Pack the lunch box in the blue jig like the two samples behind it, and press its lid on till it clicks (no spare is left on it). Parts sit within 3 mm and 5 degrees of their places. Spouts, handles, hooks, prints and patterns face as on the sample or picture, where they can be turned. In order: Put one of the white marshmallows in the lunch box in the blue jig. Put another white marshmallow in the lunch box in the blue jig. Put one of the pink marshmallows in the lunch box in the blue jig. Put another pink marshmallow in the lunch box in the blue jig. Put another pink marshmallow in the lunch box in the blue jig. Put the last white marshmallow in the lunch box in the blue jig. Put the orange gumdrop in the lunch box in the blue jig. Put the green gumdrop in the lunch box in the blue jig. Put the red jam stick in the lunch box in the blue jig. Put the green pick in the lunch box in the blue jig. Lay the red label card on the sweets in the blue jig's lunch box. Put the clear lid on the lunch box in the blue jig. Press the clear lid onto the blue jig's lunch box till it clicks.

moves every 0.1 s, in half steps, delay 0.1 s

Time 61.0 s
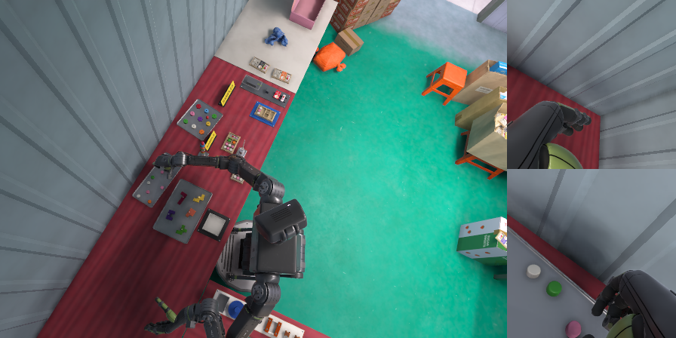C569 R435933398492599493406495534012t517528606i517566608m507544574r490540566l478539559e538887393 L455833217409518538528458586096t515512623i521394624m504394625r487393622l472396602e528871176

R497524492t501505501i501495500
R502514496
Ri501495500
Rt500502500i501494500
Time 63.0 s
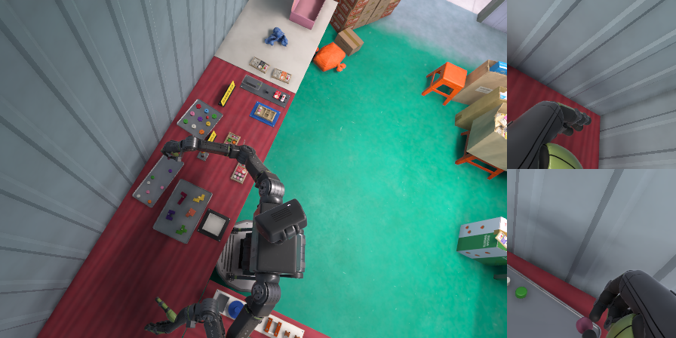C569 R447911412485597480409495540003t518533606i518558608m507544568r490541561l479540555e551880407 L455833217409518538529458586096t515512623i521394624m504394625r487393622l472396602e528871176

R575418576481524511500
R580428578482526509500
R585438583485528508500
R591456584489530508500
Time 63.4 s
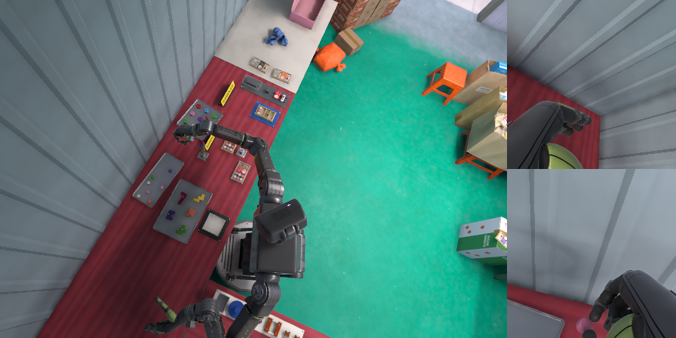C569 R460895426474592471416494555003t518533606i518558608m507544568r490541561l479540555e567872415 L455833217409518538528458586096t515512623i521394624m504394625r487393622l472396602e528871176

R596472582492532507500
R602488582493534505500
R604498583494534504500
R605502582496534503500
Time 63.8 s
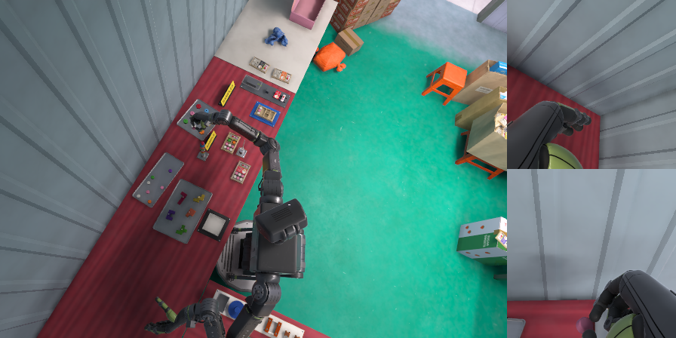C569 R479886444462588471432494573003t518533606i518558608m507544568r490541561l479540555e582874414 L455833217409518538528458586096t515512623i521394624m504394625r487393622l472396602e528871176

R605504577500536500500
R605516568502534496500
R605530559503534495500
R607548554502534492500
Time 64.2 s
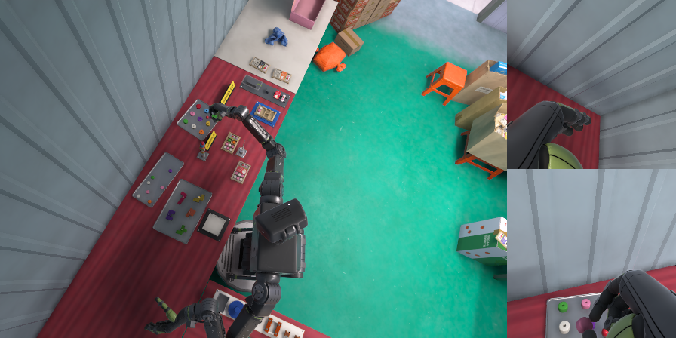C569 R501886462453586480452494588003t518533606i518558608m507544568r490541561l479540555e592881409 L455833217409518538528458586096t515512623i521394624m504394625r487393622l472396602e528871176

R607556549503534488500
R610562548504534487500
R606562547503532484500
R605564546502530481500e533506478
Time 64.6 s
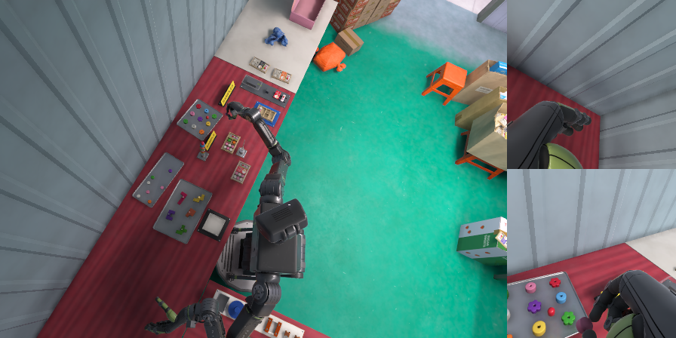C569 R527898475456590495478494597003t518533606i518558608m507544568r490541561l479540555e600886401 L455833217409518538528458586096t515512623i521394624m504394625r487393622l472396602e528871176

R605564546503528479500
R606566547501526479500
R605562546501522476500
R605562546499518475500
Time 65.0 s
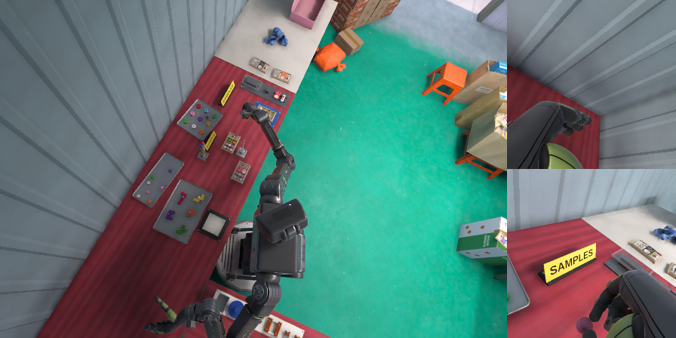C569 R551912486470595504498495600003t518533606i518558608m507544568r490541561l479540555e606887397 L456833217409518538528458586096t515512623i521394624m504394625r487393622l472396602e528871176

R602562547501512476500
R591556541501506479500
R576546536500502482500
R555534529501502489500
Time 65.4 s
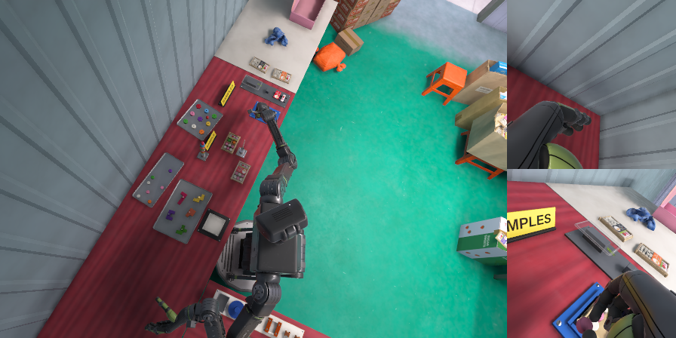C569 R573926496487599506506495600003t518533606i518558608m507544568r490541561l479540555e608885398 L456833217409518538529458586096t515512623i521394624m504394625r487393622l472396602e528871176

R535524519
R516510508
hold
hold
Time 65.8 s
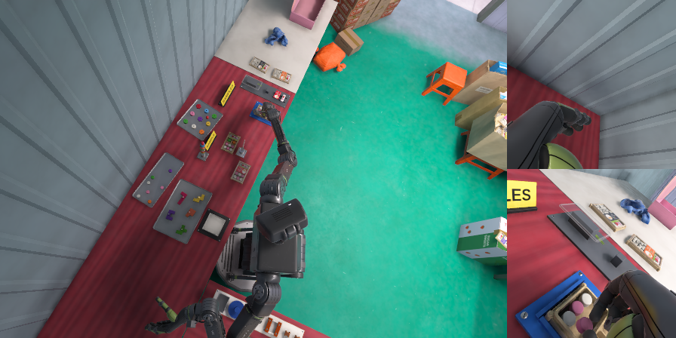C569 R582932501491599506507495600003t518533606i518558608m507544568r490541561l479540555e607883401 L456833217409518538529458586096t515512623i521394624m504394625r487393622l472396602e528871176

hold
hold
hold
R497498496
R495498496
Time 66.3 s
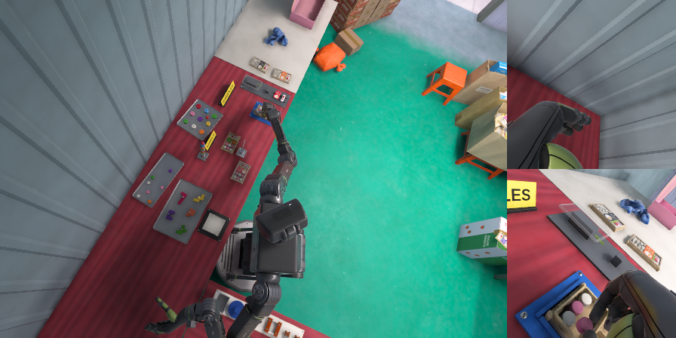C569 R582932501491599506507494600003t518533606i518558608m507544568r490541561l479540555e607883400 L456833217409518538528458586096t515512623i521394624m504394625r487393622l472396602e528871176

hold
hold
hold
R504500500
R509504500
